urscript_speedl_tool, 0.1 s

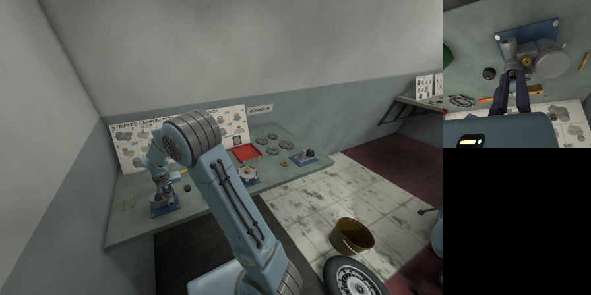R -255 565 426, -1 100 2, -92 -1 -39, 13. Camera 1468, 0 60 80, 100 0 0

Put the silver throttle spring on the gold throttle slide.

speedl(in_tool([0.000, 0.000, 0.000, 0.00, 0.00, 0.00]), a=5)
rq_move(173)
